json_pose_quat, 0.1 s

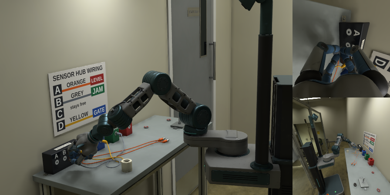R 744 200 67, 70 -24 -67, 22 -82 53, 10, tips 0 -19 156, 8 0 157, 0 11 158, -19 0 157. Base. Camera 35 1632 683, 24 -94 -22, -97 -24 -4
{"arm": {"position": [0.744, 0.200, 0.067], "rotation": [0.215, 0.889, 0.209, 0.345], "gripper": 0.010, "thumb": [0.000, -0.019, 0.156], "index": [0.008, 0.000, 0.157], "middle": [0.000, 0.011, 0.158], "ring": [-0.019, 0.000, 0.157]}, "base": [0.000, 0.000, 0.000]}

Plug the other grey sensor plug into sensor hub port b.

{"arm": {"position": [0.743, 0.200, 0.067], "rotation": [0.217, 0.890, 0.205, 0.344], "gripper": 0.000, "thumb": [0.000, -0.014, 0.155], "index": [-0.002, 0.000, 0.152], "middle": [0.000, 0.000, 0.152], "ring": [-0.011, 0.000, 0.154]}}
